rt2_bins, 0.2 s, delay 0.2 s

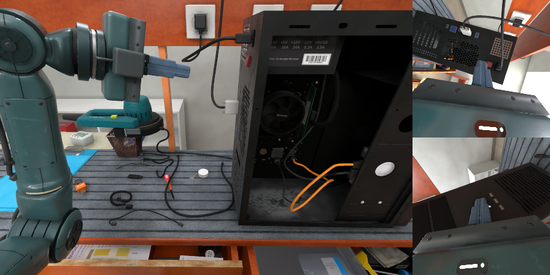R 514 -510 1223, 80 41 -43, -39 -19 -90, 0. L 469 43 1307, 52 -82 -24, 12 -21 97, 0. Base. Head 0 29. Camera 120 0 1365, 88 0 -48, 0 -100 0

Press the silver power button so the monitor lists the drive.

0 128 122 128 128 128 128 244 128 128 128 128 128 128 255 128 128 128 128 128
